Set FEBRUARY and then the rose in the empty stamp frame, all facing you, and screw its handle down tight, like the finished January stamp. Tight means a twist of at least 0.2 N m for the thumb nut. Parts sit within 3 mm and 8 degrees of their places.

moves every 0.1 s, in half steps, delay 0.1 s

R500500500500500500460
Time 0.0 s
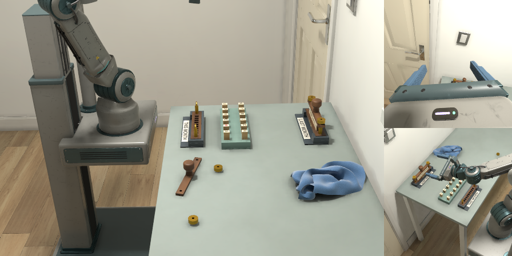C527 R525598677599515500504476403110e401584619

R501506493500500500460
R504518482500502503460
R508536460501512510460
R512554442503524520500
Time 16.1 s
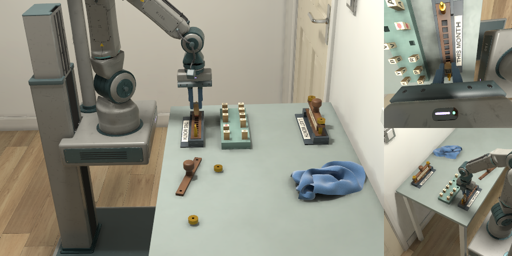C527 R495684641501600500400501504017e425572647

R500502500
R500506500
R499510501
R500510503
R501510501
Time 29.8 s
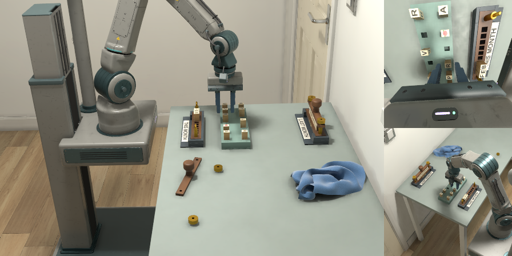C527 R519686634501600500400501503034e456577671

R500530500
R499524499
R499514499
hold
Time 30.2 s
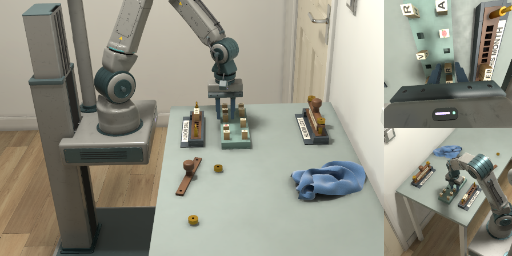C527 R519691634501600500400501504034e461579673

hold
R500500500500500500466
hold
hold
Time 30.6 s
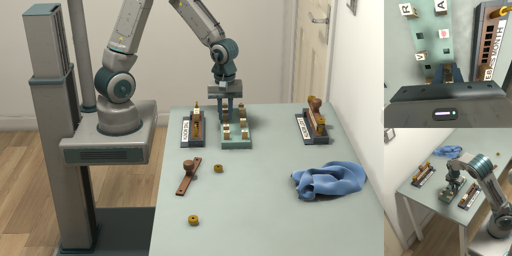C527 R519692634501600500400501504017e461579673

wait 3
R500484500
R500464500
R496440499
R487428499
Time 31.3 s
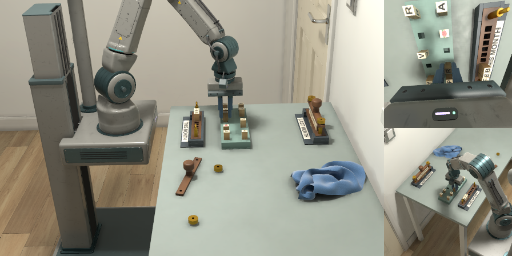C527 R519689634501600500400501504017e458578672

R473432499
R455446497
R432466495
R418482492500500500500
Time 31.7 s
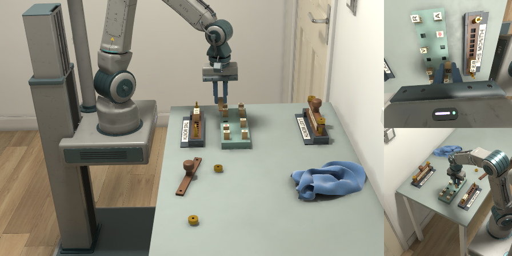C527 R514676634501600500400501504017e443573663

R419498493e392506385
R434510496
R455528500
R472542500
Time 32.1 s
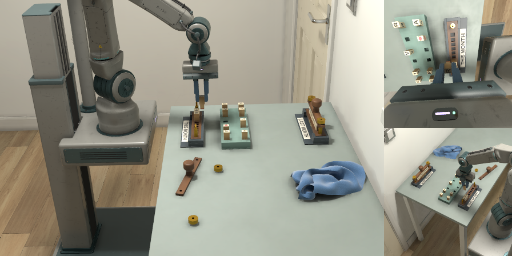C527 R499675633502600500400502504017e422573642

R487548501
R496540501
R500524500499500499500
hold
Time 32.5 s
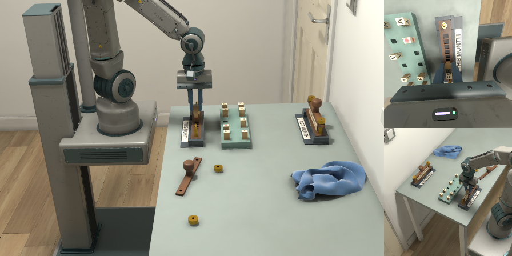C527 R495683633501600500400501504017e424573644

hold
hold
hold
R501502501
R500506503
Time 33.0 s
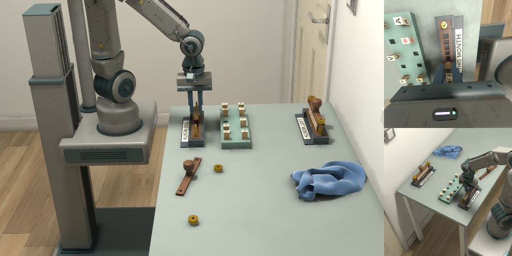C527 R495684633502600500400502504017e425573645

R500510503
R500512500
R500512500
R500512500501498501500
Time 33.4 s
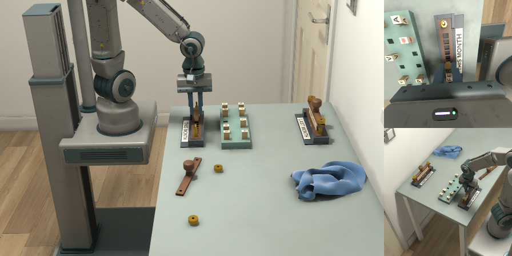C527 R495686634502600500400502504017e427572647

R500512500
R501512501500500500500
R500512500
R500512500
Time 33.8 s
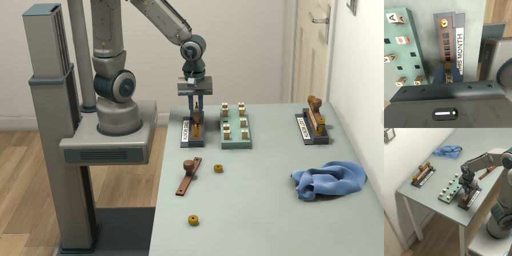C527 R495688634501600500400501503017e430572650

R500512500
R500512500
R500510500
hold
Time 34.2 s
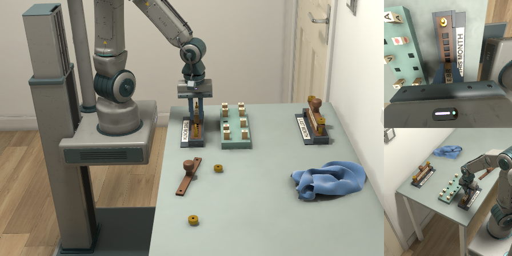C527 R495691634501600500400501504017e433572654

hold
hold
R500500500500500500517
hold
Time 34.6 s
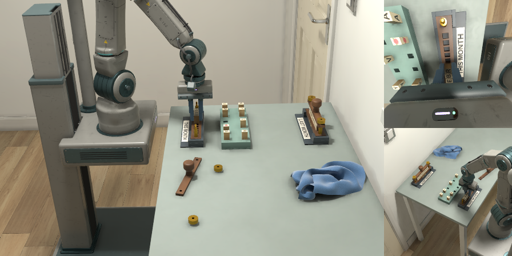C527 R495691634501600500400501504017e434572655

hold
hold
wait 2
R500486500
R500470500
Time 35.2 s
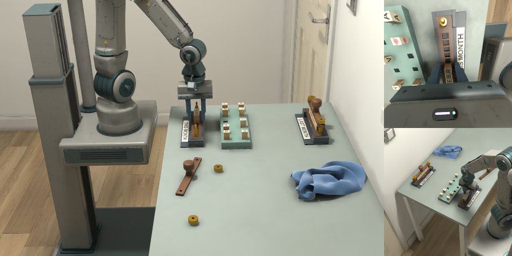C527 R495691634501600500400501504034e434572655

R506456503
R511452508
R521462518
R531474528
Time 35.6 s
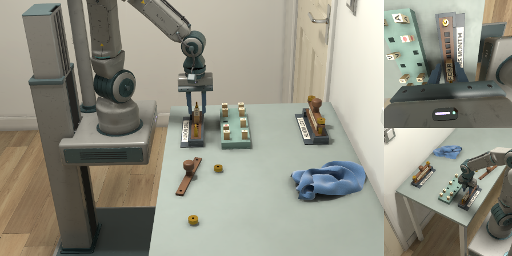C527 R496684635502600500400502504034e426572646

R553490546
R567500558
R577504565
R575506563501500501500
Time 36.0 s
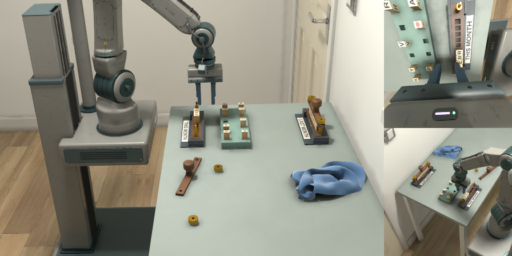C527 R506681642501600500400501504034e434572655

R560508551
R543512537e546516559
R523516520
R511520508
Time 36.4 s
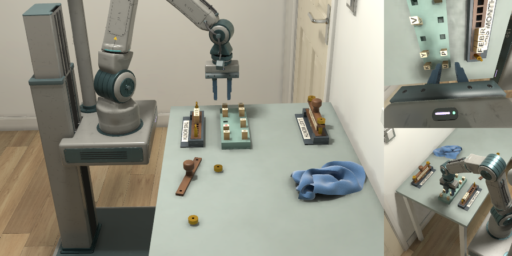C527 R519682653500600500400500503034e447575673

R503516503
hold
hold
hold
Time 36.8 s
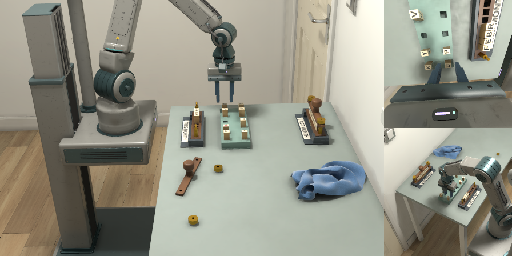C527 R520685654501600500400501504034e451576676

hold
R500510500
R500522500
R500530500
R500530500
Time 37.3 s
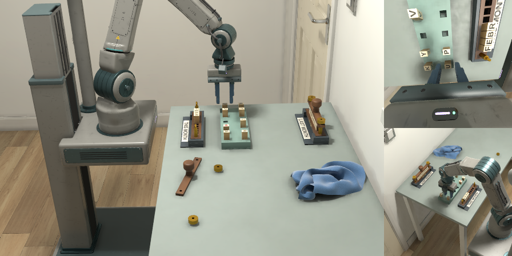C527 R520687654501600500400501503034e452577676

R500524500
R500514500
R500506500
hold
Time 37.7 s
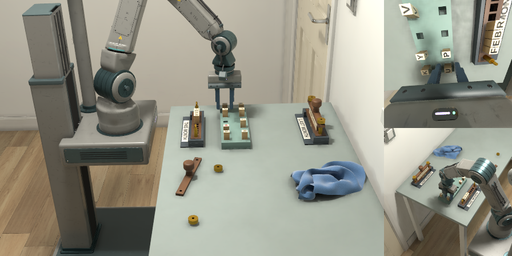C527 R520692654501600500400501504034e455578678

hold
R500500500500500500466
hold
hold
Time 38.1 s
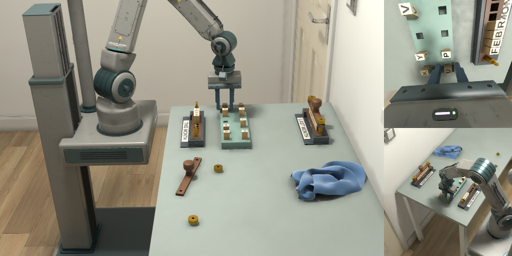C527 R520692654501600500400501504030e455578678

hold
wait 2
R500482500
R499464499
R496440496
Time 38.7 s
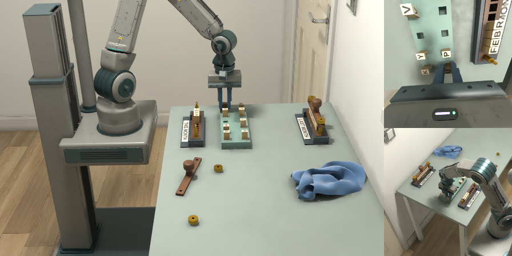C527 R520690654501600500400501503017e455578678

R491426492e445480462
R483430480
R470446468499500501500
R454466449
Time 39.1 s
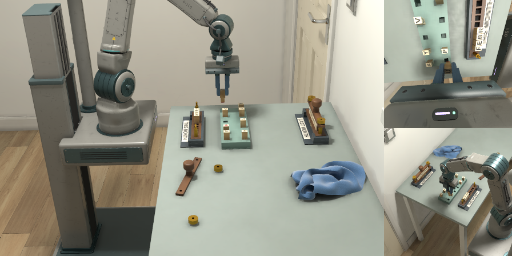C527 R517677652501600500400501504017e444574670

R440480438499500499500
R429492427
R427498423
R437506432
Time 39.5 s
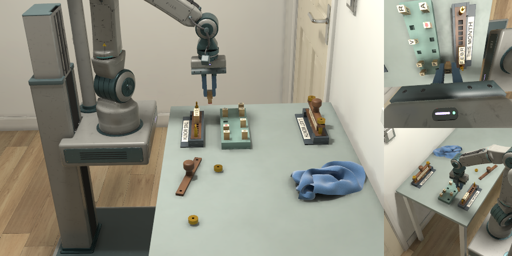C527 R505673639502600500400502504017e429572648

R452512449
R467528468
R479542482
R491546494
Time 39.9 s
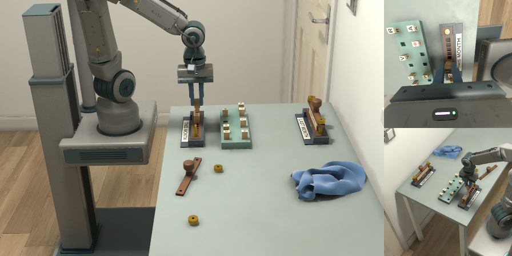C527 R496677630501600500400501504017e419575637

R499540499
R500524500
hold
R500500500
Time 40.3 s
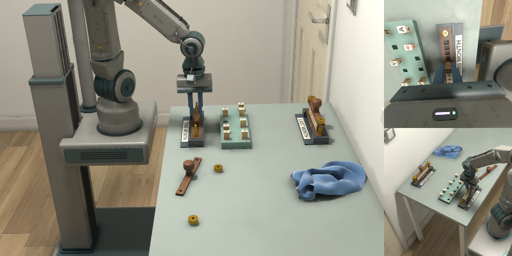C527 R495684629501600500400501504017e424573641

hold
hold
R501502501
R501506504
R500510506501500501500
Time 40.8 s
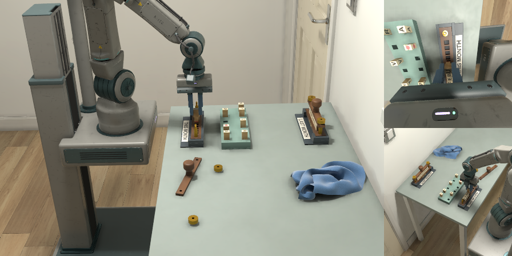C527 R495684629501600500400501504017e424573641

R499512504
R500512500
R500512500
R500512500
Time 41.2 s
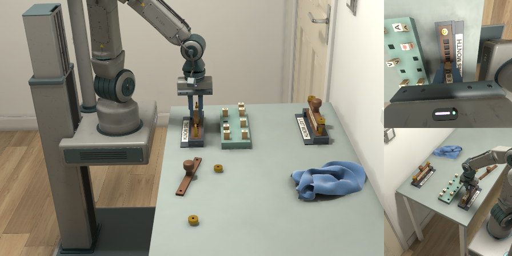C527 R495687630501600500400501504017e427573644

R499512499
R500512500e508500503
R500512500e507500496
R500512500e507502490
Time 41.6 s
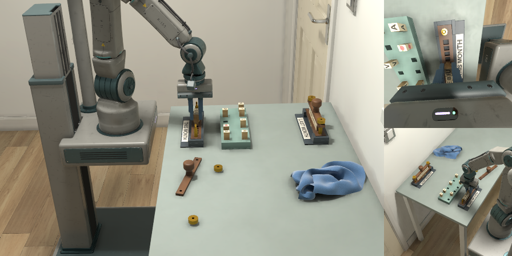C527 R495689630501600500400501504017e430573646

R500512500e506502489
R500510500e504502487
Re501500493
hold
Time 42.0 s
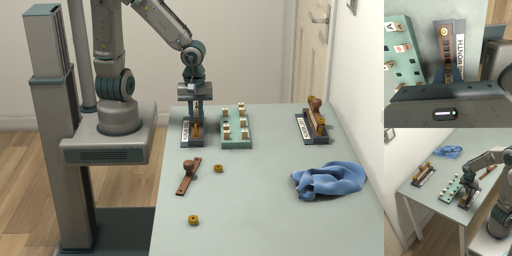C527 R495691630501600500400501504017e431573644

R500500500
hold
hold
R500500500501500499517
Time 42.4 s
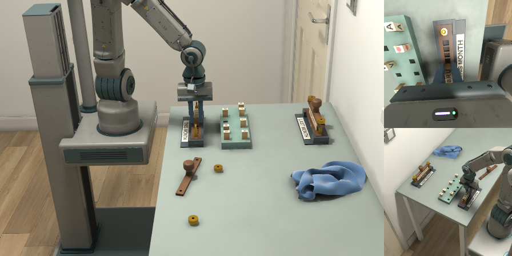C527 R495691630501600500400501504017e431573643

hold
hold
hold
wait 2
R500486500
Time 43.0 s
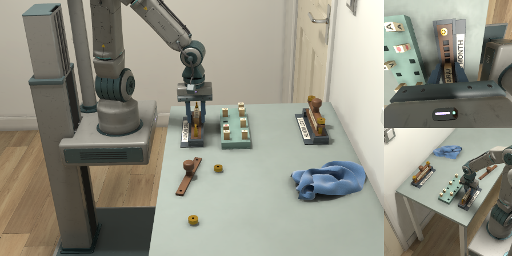C527 R495691630501600501400501504034e431573643

R500470500
R504454496
R511450489
R523460477
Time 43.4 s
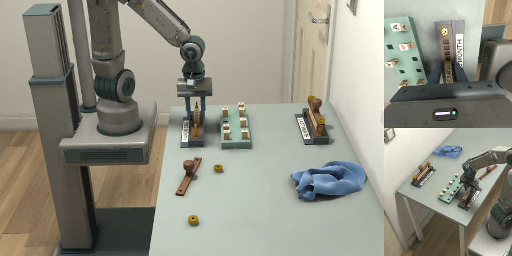C527 R495686630501600501400501504034e427573642

R531478469
R534490466e544496524
R532496467e532502490
R530498467e518510450
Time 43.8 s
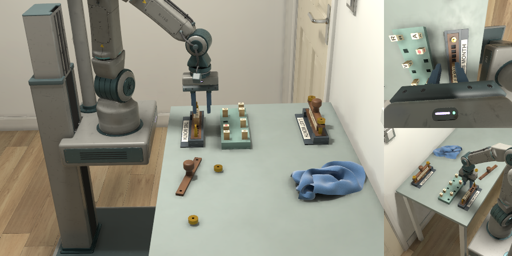C527 R501681624501600501400501504034e429573644

R530502467e511518429
R532502464497500500500e511522424
R546500450
R560502436
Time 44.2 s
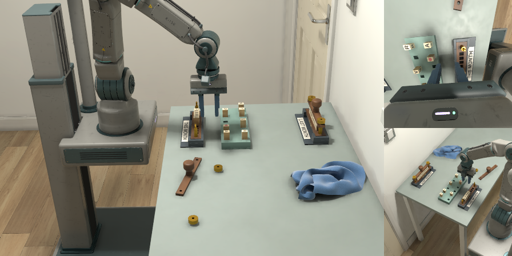C527 R507681617501600501400501504034e432576631

R558508439
R542512457
R523516477
R511520489
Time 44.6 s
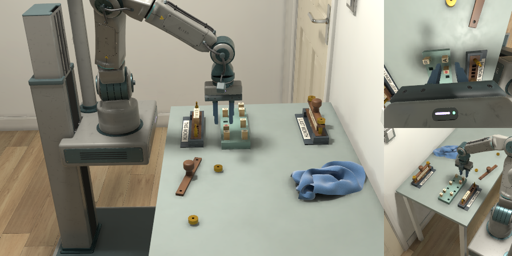C527 R517682606500600500400500504034e439583616

R504516496
hold
hold
hold
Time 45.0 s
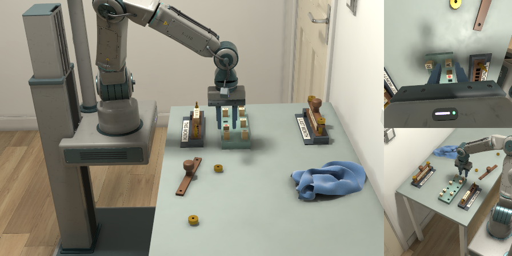C527 R518685604501600500400501504034e441585613

hold
hold
R500498500
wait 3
R500510497
R499522496
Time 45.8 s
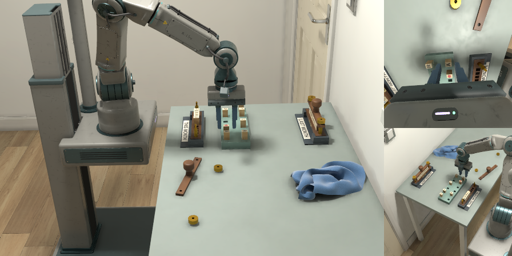C527 R518685605501600500400501504034e441585613

R499532496
R499532499e513508490
R500524500e511506494
R500514500e507502499
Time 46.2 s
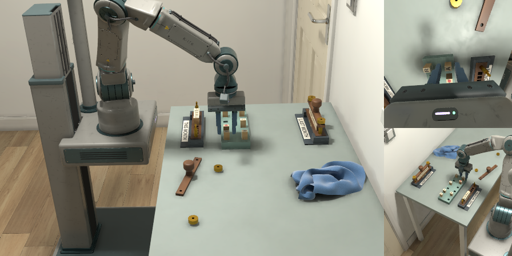C527 R518690604501600500400501504034e442587610

R500506500
hold
hold
R500500500500500500466
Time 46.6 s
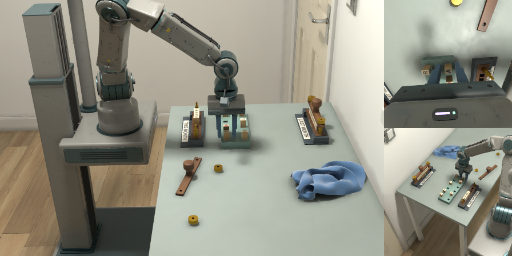C527 R518692604501600500400501504034e443587610

hold
hold
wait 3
R500484500
R500468500
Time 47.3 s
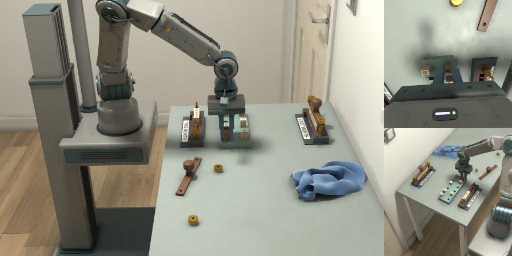C527 R518692604501600500400501504017e443587610

R497444503
R493430507
R482430516e466470551
R470444524e465468561
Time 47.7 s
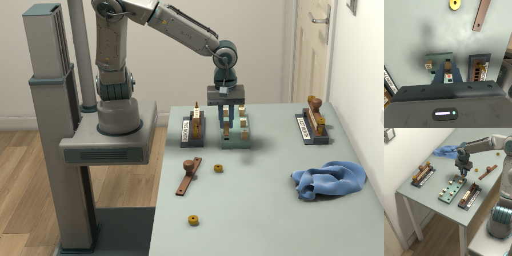C527 R518682604501600500400501504017e439584614

R456464538e462464572
R445480547e462464586
R451492544e474468592
R462498536e488478586
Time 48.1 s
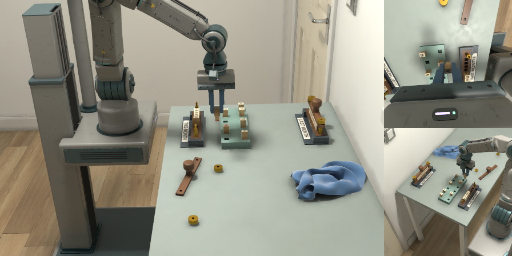C527 R510674611501600499400501503017e432576629

R469500528503500500500e489484568
R468502527e480492540
R468502527e466498503
R466506528e453504476
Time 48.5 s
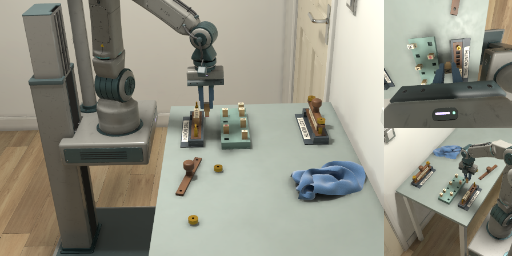C527 R503673618502600500400502504017e429573644

R463510531e450508468
R469526528e472506483
R479540521e503500503
R490546510e526496517
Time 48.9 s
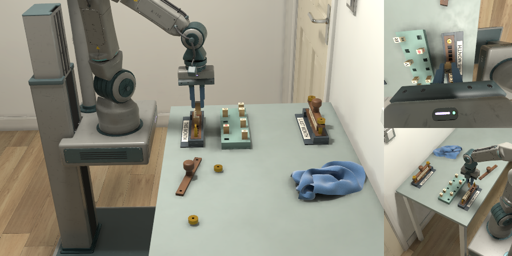C527 R496676624502600501400502504017e420574639

R496540504
R500526500
hold
hold
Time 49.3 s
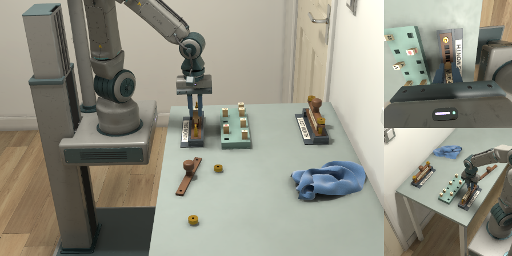C527 R495684626501600501400501504017e426573643

hold
hold
R500500500
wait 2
R499502501499500501500
R500506503
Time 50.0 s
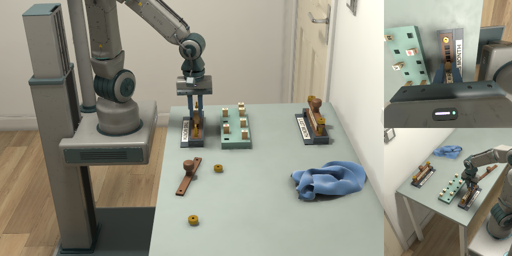C527 R495684626502600501400502504017e426573643

R500510503
R500512503
R500512500
R500512500
